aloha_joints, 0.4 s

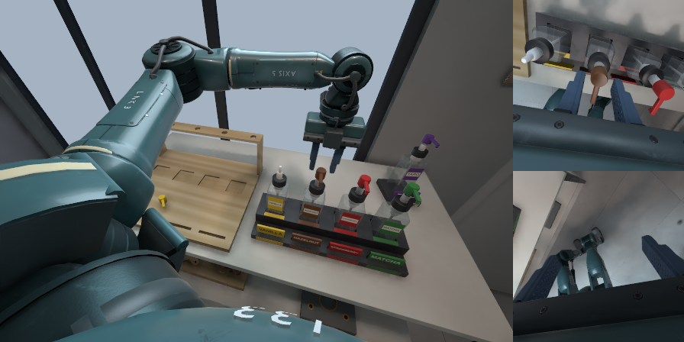R joints 140 75 -110 114 -66 110 -118, 339 -351 1151, 0 0 -100, -34 -94 0, 110. L joints 105 38 -98 96 -78 91 81, 480 166 1039, 0 0 -100, 41 -91 0, 36. Torso joints 399. Base. Head 39 40. Camera 95 54 1336, 59 48 -65, 64 -77 0
[1.835, 0.670, -1.703, 1.667, -1.363, 1.582, 1.406, 0.33, 2.452, 1.303, -1.928, 1.998, -1.151, 1.927, -2.066, 1.00, 0.399, 0.000, 0.000, 0.000, 0.688, 0.706]

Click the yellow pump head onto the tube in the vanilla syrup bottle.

[1.892, 0.880, -1.682, 1.811, -1.333, 1.652, 1.436, 0.33, 2.452, 1.303, -1.928, 1.999, -1.151, 1.927, -2.066, 1.00, 0.399, 0.000, 0.000, 0.000, 0.687, 0.706]
